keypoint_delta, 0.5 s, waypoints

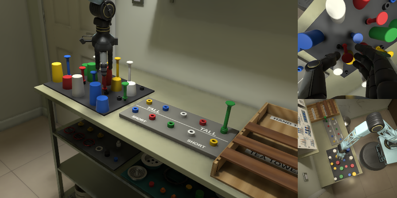R -191 408 1135, -2 99 12, -15 -13 98, 41, tips 0 -33 176, 30 30 178, 0 31 178, -30 30 178. Camera 540, 3 44 90, 100 -6 0

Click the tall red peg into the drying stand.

R500504500497497523504503478t500513499i500487499m500489499r500487499
